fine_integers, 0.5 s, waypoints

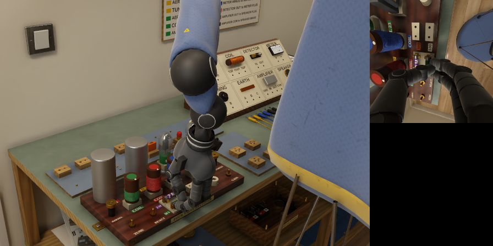R 422 96 58, 23 1 -97, -97 -1 -23, 0, tips 0 -2 169, 15 6 176, -15 6 176. Base. Camera -166 665 670, 65 -62 -44, -68 -73 4
42224,9633,5802,-21017,20848,-2421,0,0,-232,16851,1517,608,17614,-1517,630,17604,0,0,0

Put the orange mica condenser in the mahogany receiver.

51795,5257,17142,-21003,20828,-530,659,0,-1788,17524,1517,1048,17902,-1517,1048,17933,3,4,4
